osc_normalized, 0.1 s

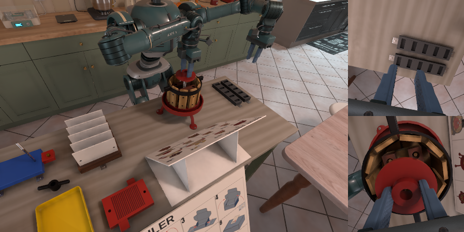R 353 -68 260, 0 0 -100, 99 -14 0, 40. L 476 251 290, -1 -2 -100, -99 13 1, 28. Base. Camera 845 -563 677, -52 47 -71, 62 78 6

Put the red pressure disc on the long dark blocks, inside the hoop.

[0.001, 0.000, -0.049, 0.000, 0.000, 0.000, 1.00, 0.000, 0.000, 0.000, 0.000, 0.000, 0.000, 0.50, 0.000, 0.000, 0.000]
